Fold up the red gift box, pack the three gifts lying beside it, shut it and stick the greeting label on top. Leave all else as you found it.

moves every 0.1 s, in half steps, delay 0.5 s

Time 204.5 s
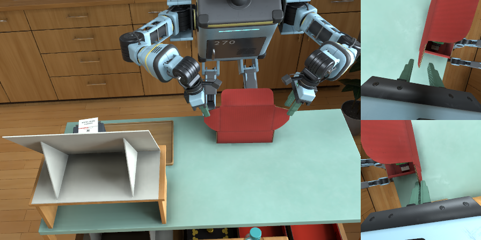C546 R510754502531595499499500400002e442715558 L583752500469595501501500600028e644730555

R511498524500580500500e479470521 L489502527500418500500
R516498519500584500500e492466515 L485502525500410500500
R523498511497586499500e507466506 L481504520500408500500
R528500507496586497500e519468498 L478504515498408501500
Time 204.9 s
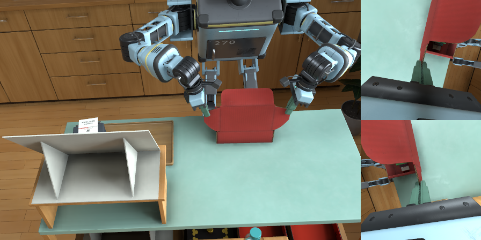C546 R510754503531595498494500400002e441714559 L583753501470595498496501600002e646731556

R530502503494586496500e532466492 L474506510496408502500
R531502501489586496500 L469508505493406503500
R530506497481576493500 L469512505483412506500
R526510499473564490500 L474516506475426507500
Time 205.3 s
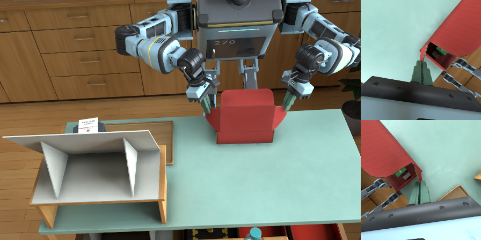C546 R513754507524595481439500420002e438707563 L581753506476595480440501580002e650731559

R517520503464546488500 L482522508463446506500
R508526507451526490500 L489532514453466504500e503520501
R501532513446512492500 L495538518445482501500
R500536513445504495500e499526489 L500542518445490499500
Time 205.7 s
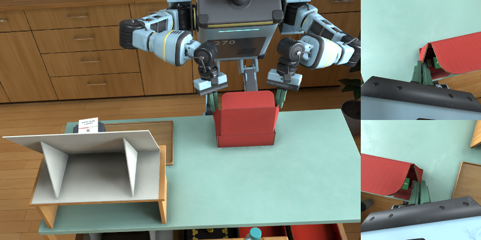C546 R519755508508593464404498472002e446701560 L575754508493593464403502524002e644730555

R499536512449500495500e508532485 L502540514451494499500
R498532510458500495500 L503536512457496498500
R499522507471500496500 L502524508471498498500
L502512504
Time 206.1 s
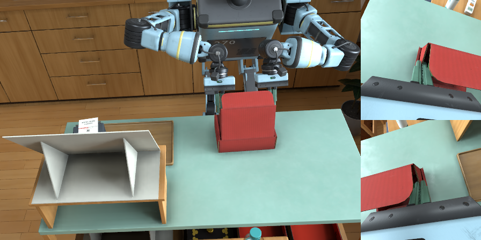C546 R522760509501577437400502500002e448702559 L571759511505577437401498490002e642734555

hold
R497500499500502500500
hold
L503502501500498500516
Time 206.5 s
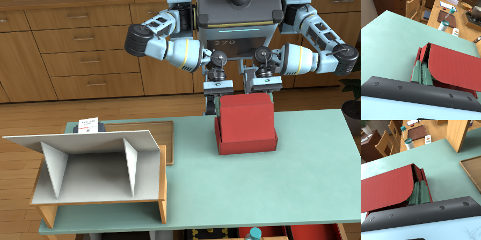C546 R522767512504551414400505498002e450710556 L570766514507551414401495489002e642741556

L504500503
R500498500 L503496505501502497500
L500488515500502496500
L498482529
L515474524508514489500
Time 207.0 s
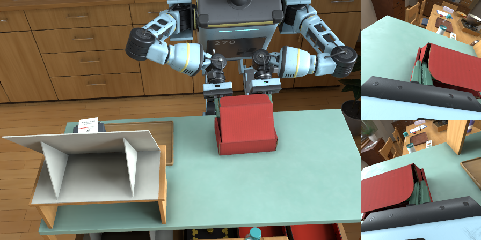C546 R522768512504549413400505498002e450710555 L570767514508548413401495489002e642741556

L546464505519534475500e585442535
L552446493530550464500
L532430494536562459500
L499426494541568455500
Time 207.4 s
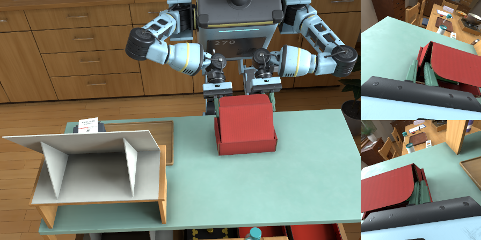C546 R522768512503549413400505499002e450710556 L571766516508548413401497489018e642741556

L470430497542570452500
L443448496542574452528
L425472495542574452500
L416494495541574450500
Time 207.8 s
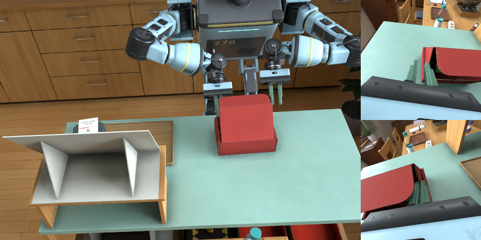C546 R522768512503549413400505499002e450710555 L578756518496562421403517518018e659726564

L413504494540574448500
L422514494533560458500e376474470
L435524493519536475500e406490482
L456530492507516490500
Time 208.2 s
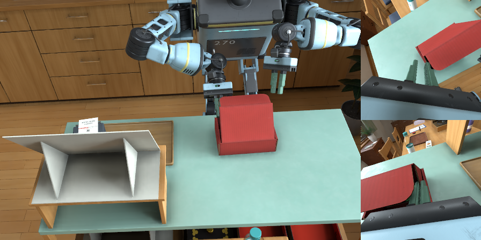C546 R522768512503549413400505499002e450710555 L571743517487585449437533570029e648712559

L477532493
R500498500500498500516 L489526496500500500500
R498494501499492503500 L496520500
R499488512497492504500 L499514503
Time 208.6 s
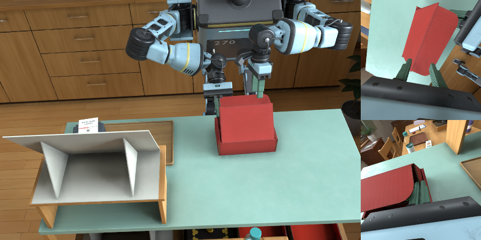C546 R522768512503549413400505499002e450710555 L555744516499597476484524596046e626707553

R497484528499496503500
R476486524509496496500e466476527
R439496506522490485500e403478567
R421506491532484478482
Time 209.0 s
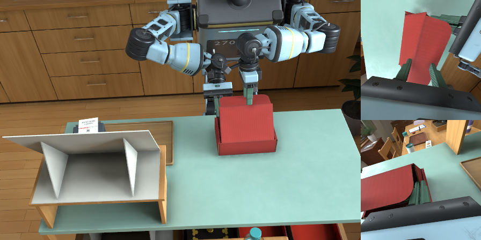C546 R522768512503549413400504499002e450710556 L548750514502598479492521598046e618710551

R442514470537480476500e395524582
R475518452537480476500e444526546
R493520442537482476500
R499518441535482475500
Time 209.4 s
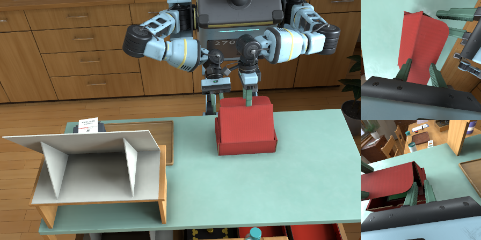C546 R518765516509553415400505493018e439706563 L548752515501598479492521597046e619710551

R503516446533484476500e508518485
R508516450532484478500e511534477
R508518452530484479500e517550470
R508516452529484477500e523562465 Le500500500
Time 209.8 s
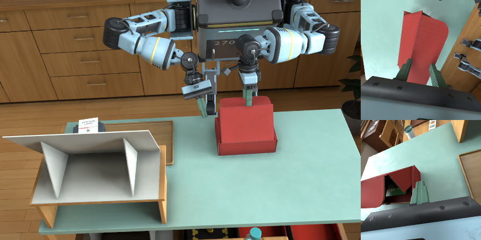C546 R508767511528568432404524485000e424709574 L548752515502598479492521597046e619710551

R512516455529484477500e531564463
R514516458528486480500e544558457
R514516460528486480500e556546454
R514516458528486480500
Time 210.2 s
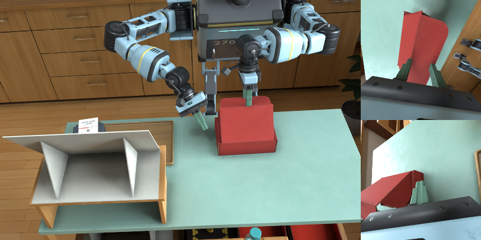C546 R509771497549575456413547483000e427716570 L548752515502598479492521597046e619710551

R524518462526486481500
R548522475526488481500
R566526485525488482500
R572526497518490487500
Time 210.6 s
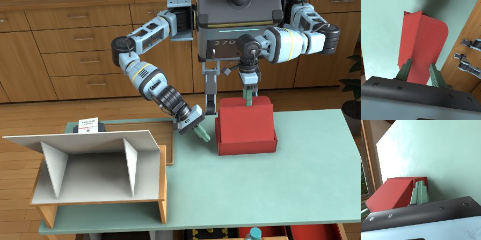C546 R511774488563574476422561485000e433726563 L548752515502598479492521597046e619710551

R577522513508496494500
R567516521e508504498
R548510522
R527504516
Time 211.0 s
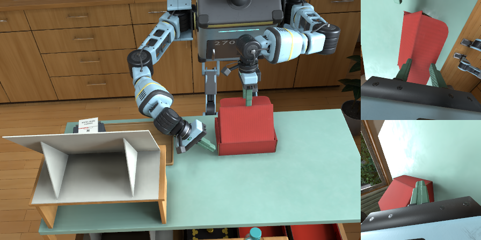C546 R519778480576565500435575493000e456737551 L548752515502598479492521597046e619710551

R511504508
hold
hold
R495500498500504500500 L500512491493504499500
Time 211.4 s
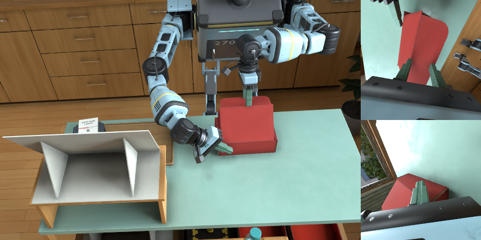C546 R534783483578562507439579495000e461739549 L548752515502598479492521597046e619710551

R492500497500508500500 L500520485484508499500
L500532485478506499500
R499502503502500499500 L498542486475502498500
L499552483479500499500
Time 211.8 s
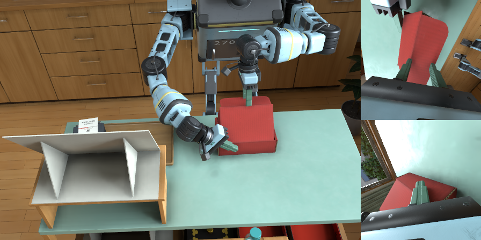C546 R536783484578562506438579495000e461739550 L548752515502598479492521597046e619710551

L499560478487498500500
L497562475
L498562472500500500500
L496560473
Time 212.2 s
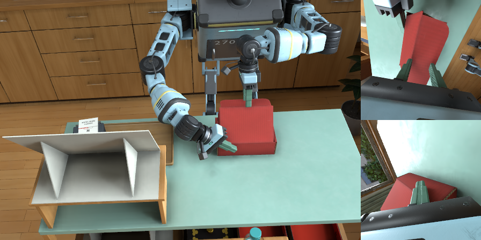C546 R535783483579562502438579497000e458739550 L548754514501594466496534594044e621711551

L493558477
L497540493
L497530504502500499500
L498526510513498500500
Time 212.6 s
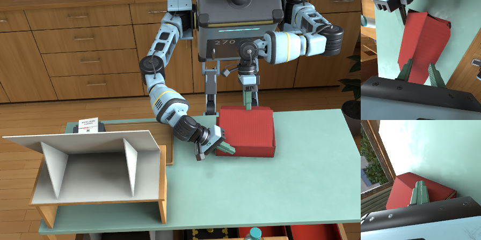C546 R532783481579562499438579498000e458739550 L549760514502590457496543590041e623714551

R504502505 L498518514525498502519
R503502492 L498514519528500503500e497506499
R496498482 L498514523523500502526
R459480484 L498520519514500502500
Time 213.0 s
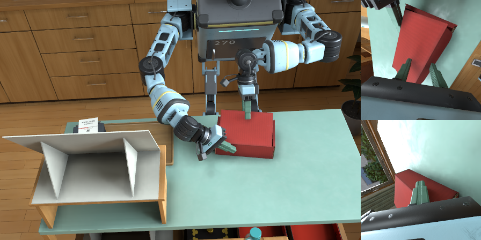C546 R534783483579562502438579498000e458739550 L548768512502591458496542591048e622718550

R422462490 L499524512
R399456496e450472515 L499526507502500499500
R399454501496498502500e449468517 L500524504
R399456505483494515500e439460522 L499518503
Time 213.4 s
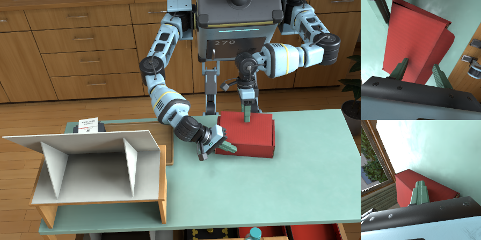C546 R535783482579562503438579498000e461740550 L548773516501597475496525597073e621721549

R400462509467488529500e429454533 L499518503
R398460513457486536500e421448544
R398464517454486539528e418452556 L499512503
R397466520452484540500e420458564 L501496502
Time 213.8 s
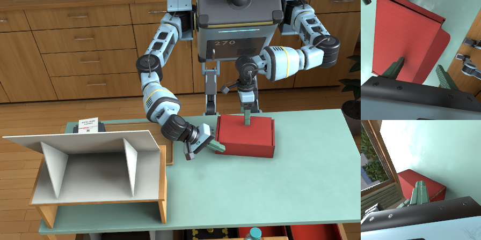C546 R518775480579562503438579497000e451735553 L548777518501598479496521598082e621723549

R398468523452484540500e424468569 L501476502
R396468529452484540500e426478577 L499460498504496500500
R399466530452484540500e432486581 L500454496503488501500
R398472532454484539500e435494588 L503460492504470505500
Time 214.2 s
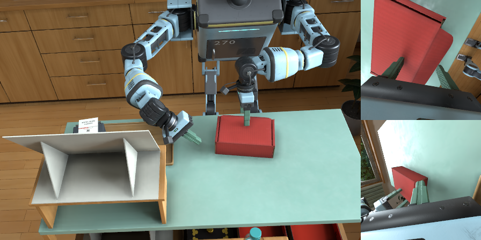C546 R496767483564576491425560473000e434724562 L548778518501597477495523597083e621723549

R397478535454484539500e438502595 L504462485505452506500
R400484540452484540500 L506462480505444506500
R400490547452484540500 L507466477504442505460
R403498552453486537500 L507470472504444505460
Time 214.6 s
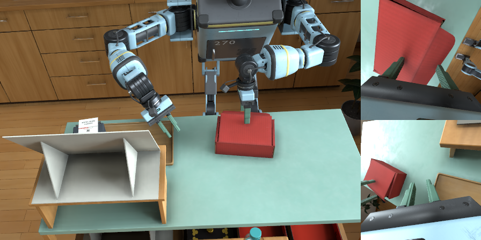C546 R477760488545585471417527451028e422720574 L548773518501598479495521598082e621721549

R405506557453486537500 L508472470505444506460
R408514563452484540500 L510474469505442506467
R412518566452484540500 L509476467505444506500e480486500
R414520567454484539500 L511480466505444506500e483486501
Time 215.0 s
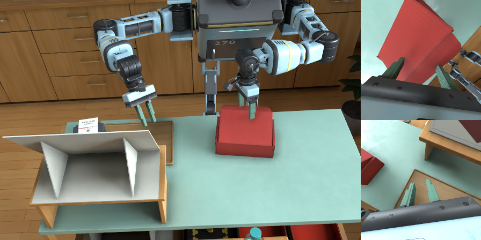C546 R453755497523578442425477438028e406722601 L549764514504599484459516590082e618717550

R418522565456484538500e516528623 L511482466505444506500
R426522559459486535500 L509484467504450505500
R433520551463486530500 L508486470504456505500
R436522543464486528500 L508488474504460505500
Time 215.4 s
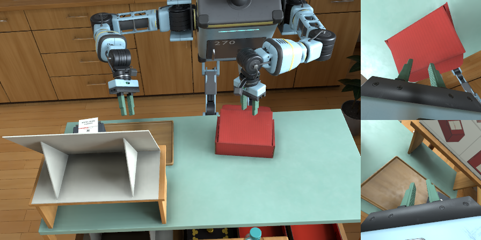C546 R435756508512561422441441445028e401729623 L551759509505599489428511569034e615715550

R437522531466488527500e503460512 L507492477504466503500
R437526525468490526500e498474496 L506494480501470502500
R437528516469490523500 L505494482501474502500
R435536504474492519500 L504494485502478504500
